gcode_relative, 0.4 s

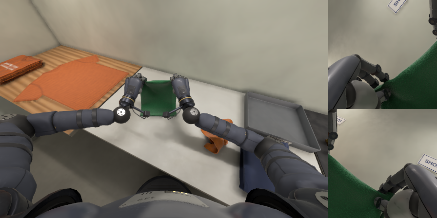R 600 -48 199, 89 15 -43, 40 21 89, 0, tips 18 46 122, 19 63 128, 3 58 127, -12 49 122, -28 51 110. L 604 113 197, 89 -15 -43, -40 21 -89, 0, tips 18 -45 122, 28 -60 127, 3 -58 126, -13 -51 122, -27 -52 109. Base. Head 0 52. Camera 126 0 567, 62 0 -78, 0 -100 0

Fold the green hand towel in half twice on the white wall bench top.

T1 G91 G1 X-16.2 Y-0.2 Z20.6 A0.3 B7.7 C-0.3 S0.0
T2 G91 G1 X-16.0 Y-0.1 Z20.0 A-0.2 B7.2 C0.0 S0.0
